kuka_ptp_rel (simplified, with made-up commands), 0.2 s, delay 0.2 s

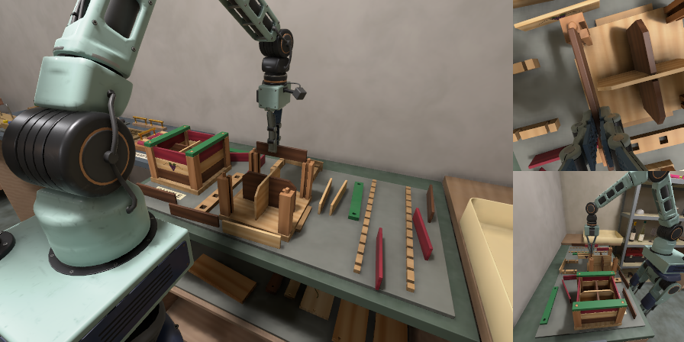R joints -7 32 -19 96 13 53 73, 541 -66 186, 0 0 -100, -100 0 0, 6. Torso joints 417. Base. Camera -140 -348 496, 78 40 -48, 45 -90 -1

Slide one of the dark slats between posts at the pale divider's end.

PTP_REL {A1 0.39, A2 1.75, A3 0.52, A4 0.77, A5 0.72, A6 -2.45, A7 -0.54}
GRIP(4.1)
